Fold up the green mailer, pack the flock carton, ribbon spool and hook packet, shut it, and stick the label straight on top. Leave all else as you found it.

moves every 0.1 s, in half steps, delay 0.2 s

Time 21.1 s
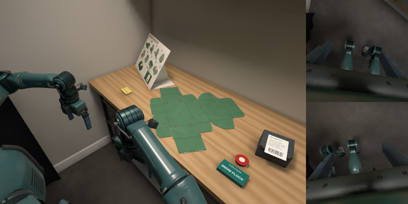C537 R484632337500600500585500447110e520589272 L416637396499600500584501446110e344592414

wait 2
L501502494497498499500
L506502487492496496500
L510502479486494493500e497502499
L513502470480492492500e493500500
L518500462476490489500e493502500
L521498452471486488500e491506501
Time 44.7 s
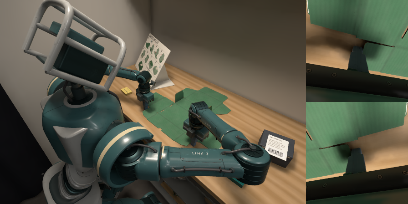C537 R545670392500600500565500424000e561602319 L487671460500600500565500424000e418614489

R492480509528500523500 L507482490472500477500
R490478510531500526500 L508478488469500474500
R489478512531500526500 L509476487469500474500
R488478516528500520500 L514478483475500477500
R484478520522500518500e495500479 L518478478480500481500
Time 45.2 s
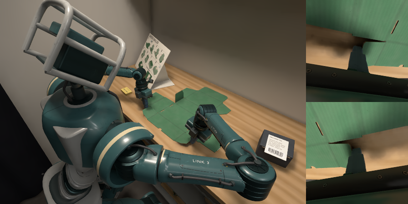C537 R544667393485597518563523426000e560604309 L488668458515597482563477426000e408616490

R476476529515500511500 L524476471487502488500
R473476535 L530476468
R465478541 L535478459
R461484548 L541486453
R458496551 L542498452e557502498
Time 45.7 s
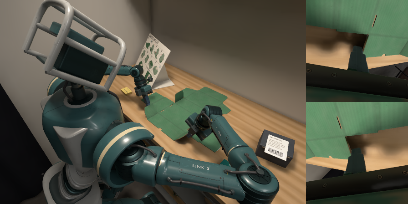C537 R539661399473591532559542431000e559604306 L493662453527591468558458431000e405617489

R459510549 L542510452e556504495
R463526542 L535526459e548510493
R471536533 L527536465
R480540525 L520540475
R485536516 L515536484
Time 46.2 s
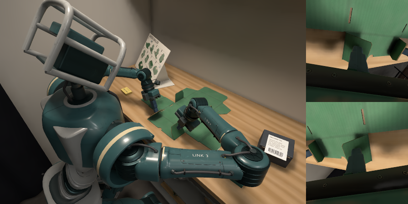C537 R529661411473591532559542431000e561605320 L504662441527591468558458430000e420618489

R492526509 L510526490
R496516504 L503516494
L503514494
hold
hold
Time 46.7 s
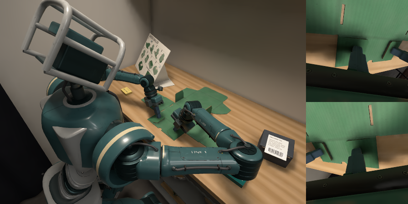C537 R526668414474591532559542431000e561608325 L507669437527591469558458430000e424621487

R504482498499500501500 L500496500499500501500
R514450491496500499510e503470491 L496480504
R529426492491500492509e500452497 L493466510501500501500
R537424496487498488519e499448510 L491458513504498501510
R536448506487500491500 L491460513510498501507
R529476513490500493522 L488460513518498501509
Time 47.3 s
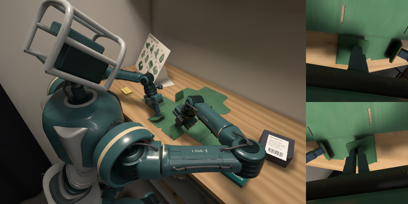C537 R529659413476593529560538429008e561602325 L506665438527591469559459430000e423619488

R525490518493500493500 L488462513523496499500
R523492519493500493519 L486464512523496499510
R523492519493500493500 L485474508525496496500
R525494518493500493519 L486486500527496492507
R525492518493500493500 L486494498528496491500
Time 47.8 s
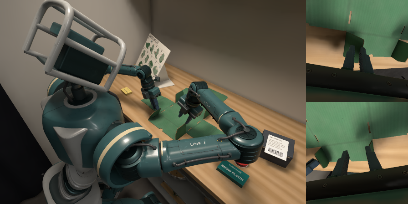C537 R536651416483596520562527427043e561596331 L503655441527595484561470427016e424612489

R525494518493500493518 L484494496528496491507
R526500516493500493500 L483492498528496491500e514480497
R527508515491500492518 L484492496527496492507e514480500
R532520513488500489500 L486492498525494491500
R534532510485500489518 L486492498525494491504
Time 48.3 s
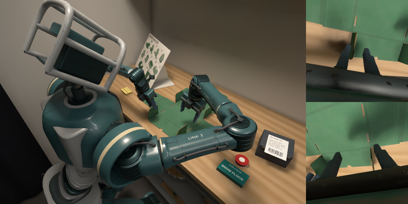C537 R543650421488598514564518425076e560594339 L498652441535593509562484423030e426608489

R534538507485500489500 L486494498524496492500
R534536507487500488512 L489494498520498494505
R529530508490500488500 L490494499515498495500
R521522506491500492500 L490494499514498497500
R511512502 L494498497508498497500
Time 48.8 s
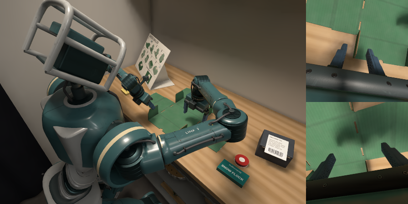C537 R552657424498600502565503424110e558595348 L495650441541586530564496423046e431605487

L499500499
hold
hold
hold
R503516500500498500500 L503516497501498501500
R504530498 L504532496501496501495
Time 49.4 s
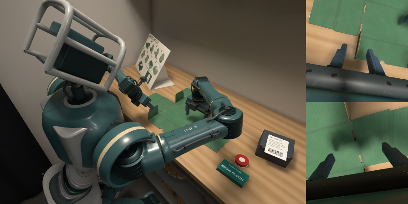C537 R555660425502600498565497424110e557596351 L494650441543583536565500424046e434604487

R506536497500498500500 L507544498500498500500
R504532498 L507544504499500499485
R501528499500498500500 L509536505500500500500e500512500
R500526500 L509524505500500500490
R500524500 L509514503
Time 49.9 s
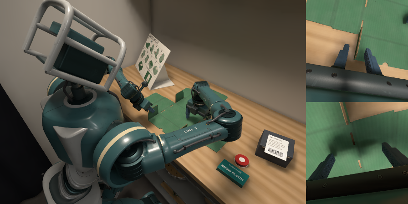C537 R556667424502600498566498425110e557600351 L495658440542583537566500425032e435609486

R500524500 L506510503500500500500
R501526499
hold
L503502500
L503502500500500500478
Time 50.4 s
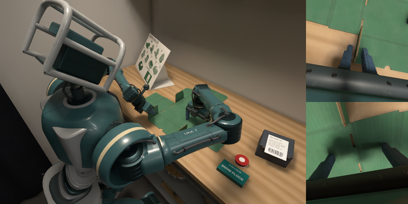C537 R556669424500600500567500425109e557602351 L497661441542583537566500425022e436610486

hold
hold
hold
hold
hold
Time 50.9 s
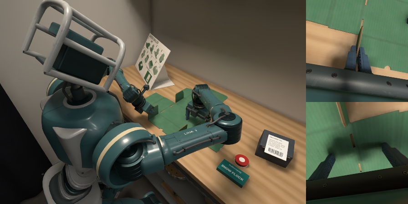C537 R556669424500600500567500425109e557602351 L497662441542583537566500425003e436610486

hold
hold
R501530499 L506494505493500507505
R501534499 L510488510488500513500
L516484515484498518500
L522482520485498519500
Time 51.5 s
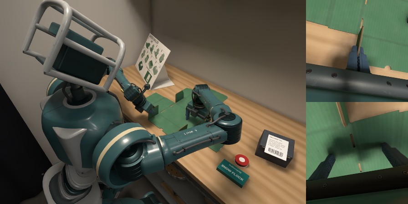C537 R556669424500600500567500425109e557602351 L497661441538587533566500425002e435609486

L528480526481498520500
L532480527480498522500
L536482529477498522500
L541486530478498523500
L542496534478496523500
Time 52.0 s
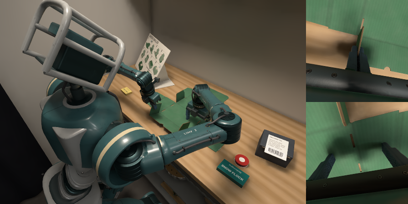C537 R556669425501600501565500424109e557602351 L501657446518597517565501424003e434607486

L542506534478496523500
L541518533478496523500
R497534494494496497500 L538528530480496525500
R498534496498496493500 L532536524481496523500
R498534496504496487500 L528542520484496520500
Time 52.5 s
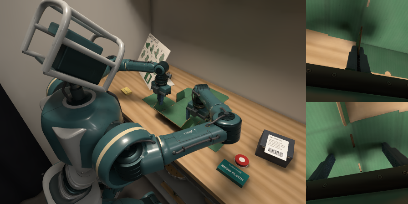C537 R556669425501600501565500424109e557602351 L510656453494600494565500424003e442607483

R500532494509496478500 L522544515486496517500
R498532496513496474500e505490480 L515544511489498515500
R497530494513496477500 L507538504493498510500
R497532494511496480500 Le503504497
R498532496507496484500
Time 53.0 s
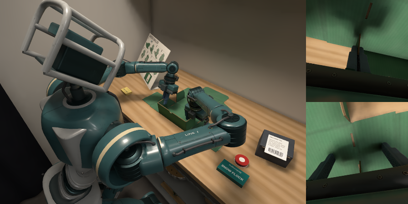C537 R556669425516598514565500424109e559599346 L515660458478595479566499425003e452610477

R497532494505498486500
R496532493502498489500
hold
hold
R497522494493504502500 L503530500501500501490
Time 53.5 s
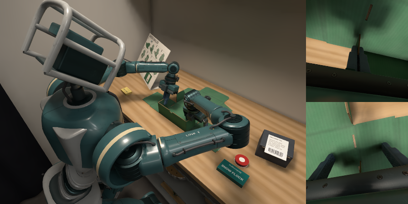C537 R556669425523595520567500425109e559598343 L515660458477595479566499425003e453609477

R497512494485508510500 L506532503
R498508496 L507534504503498500500
R500510497 L507532504
R499524499501500493500
R499536499504500490500
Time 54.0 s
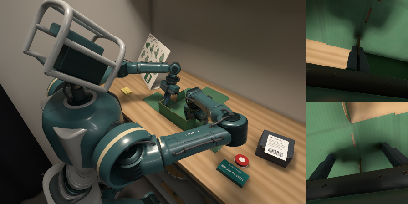C537 R556669425518597514564499423110e559598346 L516661459475594478566500425003e455610476

R500540497504500487500
R500538497504500487500 L503526500
hold
hold
hold
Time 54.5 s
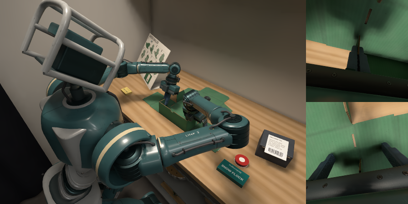C537 R556669425525595521564500423109e559598344 L516661459476595479566500425002e455610475

L503512500501500499523
L501502501500500500500
L501496501
L504490507503500497516
L520480519512500487500
L541468535523502475507
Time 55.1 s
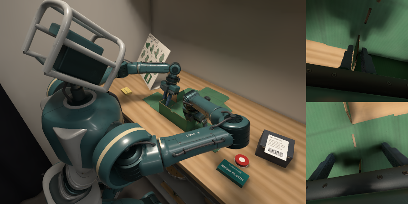C537 R556669425525595521564500423109e559598343 L516661458476594478565499424024e455610475

L567462557531502464500
L586466575535502459506
L599476584531502464500
L599492584526502469495
L577520567518500481500e533504471
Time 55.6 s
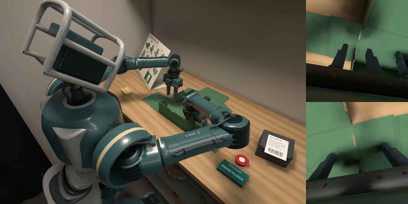C537 R556669425525595521564500423109e559598343 L529653469499600499564500424044e455604476

L552544546511500488488e528512476
L529554524
L516552512501500499492
L509538505
L507526501500500500478
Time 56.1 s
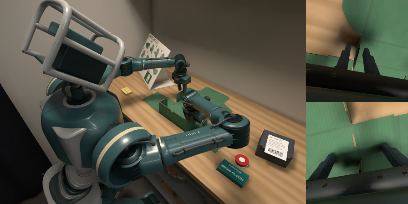C537 R556669425525595521564500423109e559598343 L546657484516598513564500423029e463605469

L504514501
hold
hold
L499506507
hold
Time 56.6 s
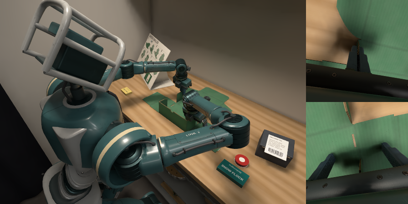C537 R556669425525595521564500424109e559598343 L547662484516598513564499423003e464608468

hold
L496500504506498497506
L493492502510498493500
L490486499515498487500
R501538496497502494500 L487480496519500480500
L483476492523500475500
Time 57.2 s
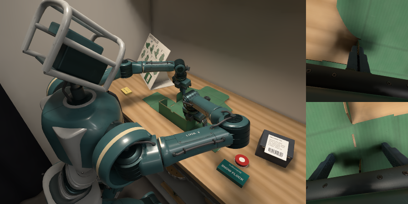C537 R556669425525595521565500424109e559598343 L547661483520597516564499423002e461607471

L480474489524500471500
L478476485526500469500e443484534
L475478480526500469500e451488529
R503538494 L472486474519502477500
L471494470509502487500
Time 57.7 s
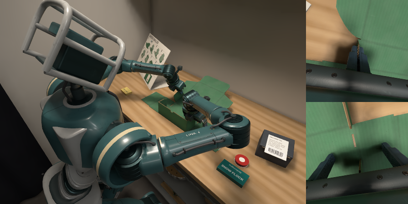C537 R555669425524595522566500425109e559598343 L542657481542584535564500423003e447606481

L469504468503502497506
L471512467
L471522467
L472530468495504506500
L475536471492504509500
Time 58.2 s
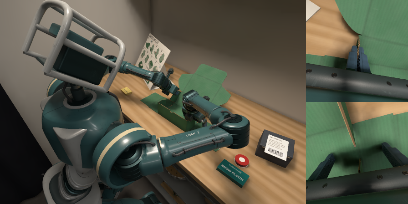C537 R555669425524595521566500425110e559598343 L535654475552572545565500424003e440606484

L478542474491504513500
L479548475486504517500
L482554478482504522500
L485556481478504526500e510506495
L490554485477504528500e514502494
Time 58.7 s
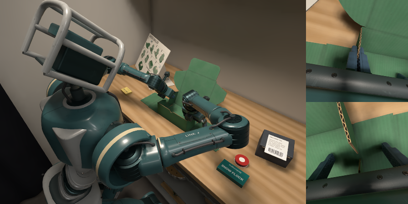C537 R555669425524595521566500425110e559598343 L528658469549576542565499424003e437608485

L494546489482504522500
hold
hold
hold
hold
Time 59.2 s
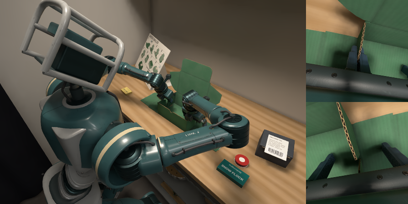C537 R555669425525595521566500425110e559598344 L526663467539586533565500424003e439607485

R504530496498502496480 L501526496496504504490
R501524496500498494460 L498530493
R500524497 L495530490
R501524496500500497460 L494532489
R503524494500500497460 L494532489
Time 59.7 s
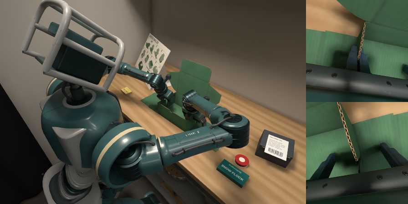C537 R555669425524594522566500425099e559598343 L525663467540585534565500424002e438608485

R503524494500500497460 L495532490493502510500
R501524496500500497460 L495530490
R503524494501500496460
R503524494501500496460
R503524494501500499460
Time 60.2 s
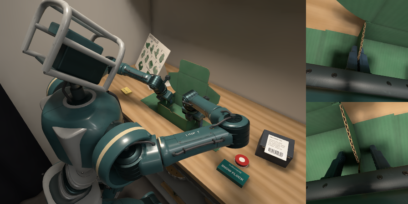C537 R555669425524595522567500426054e559598343 L525664467541584535565500424002e438608485

R503524494501500499464
hold
hold
L498524493492504509523
L501510499495502506500
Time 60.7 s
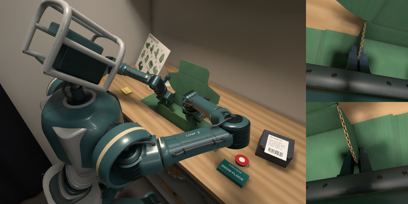C537 R555669425524594522567500426010e559598343 L525664467541585535565500424002e438608485

L506488508499500501500
L506478508
L499482501
L487470491
L475448480499498501500
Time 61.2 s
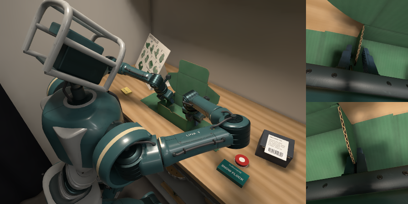C537 R555669425524595522567500425002e559598343 L525662467540585533565499424025e438607485

Re500510500 L462430479493498507500e483458506
L454430490485498519493
L453454519471498534500
L452484545459498547489
L444506568458498548500
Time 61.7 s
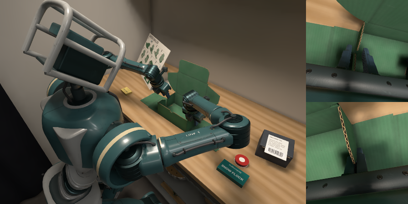C537 R555669425524595522567500425002e559597343 L518648463534589529565500424024e434600486

L435516579465498541496
L425528586480498525500
L422538589492500509493e427516517
L421548588e418512514
L428554580
